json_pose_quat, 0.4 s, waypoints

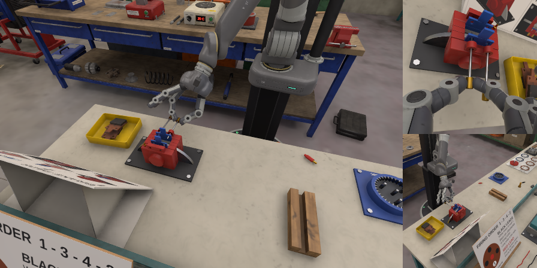R 541 -266 107, 66 -23 -72, 9 -93 37, 6, tips 0 -16 174, 30 105 170, 0 13 177, -30 106 171. Base. Camera 1037 27 610, -64 -27 -72, -38 92 0
{"arm": {"position": [0.541, -0.266, 0.107], "rotation": [0.162, 0.920, 0.106, 0.341], "gripper": 0.006, "thumb": [0.000, -0.016, 0.174], "index": [0.030, 0.105, 0.170], "middle": [0.000, 0.013, 0.177], "ring": [-0.030, 0.106, 0.171]}, "base": [0.000, 0.000, 0.000]}

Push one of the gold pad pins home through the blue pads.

{"arm": {"position": [0.549, -0.266, 0.108], "rotation": [0.142, 0.923, 0.103, 0.343], "gripper": 0.000, "thumb": [0.000, 0.007, 0.162], "index": [0.030, 0.096, 0.176], "middle": [0.000, -0.025, 0.155], "ring": [-0.030, 0.099, 0.175]}}
